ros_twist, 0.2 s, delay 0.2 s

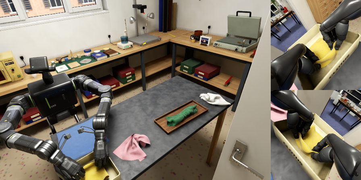R 713 -61 26, -4 21 -98, 93 37 4, 0, tips 16 38 126, 22 53 126, 6 52 126, -12 47 122, -27 49 109. L 719 28 25, -4 -21 -98, -92 38 -4, 0, tips 16 -36 125, 22 -51 126, 6 -51 127, -13 -47 122, -27 -49 110. Base. Camera 1296 -66 823, -70 47 -54, 59 80 -8

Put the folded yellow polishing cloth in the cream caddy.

right_twist: {linear: {x: 0.013, y: 0.003, z: 0.035}, angular: {x: -0.04, y: -0.12, z: 0.07}}
right_gripper: {position: 0.000}
right_thumb: {thumb_x: -0.002, thumb_y: -0.029, thumb_z: 0.023}
right_index: {index_x: 0.003, index_y: 0.016, index_z: 0.007}
right_middle: {middle_x: -0.001, middle_y: 0.007, middle_z: 0.003}
right_ring: {ring_x: 0.000, ring_y: 0.000, ring_z: 0.000}
right_little: {little_x: 0.000, little_y: 0.000, little_z: 0.000}
left_twist: {linear: {x: 0.010, y: -0.005, z: 0.039}, angular: {x: 0.04, y: -0.07, z: -0.05}}
left_gripper: {position: 0.000}
left_thumb: {thumb_x: 0.000, thumb_y: 0.000, thumb_z: 0.000}
left_index: {index_x: 0.000, index_y: 0.000, index_z: 0.000}
left_middle: {middle_x: 0.000, middle_y: 0.000, middle_z: 0.000}
left_ring: {ring_x: 0.000, ring_y: 0.000, ring_z: 0.000}
left_little: {little_x: 0.000, little_y: 0.000, little_z: 0.000}
cmd_vel: {linear: {x: 0.000, y: 0.000}, angular: {z: 0.00}}
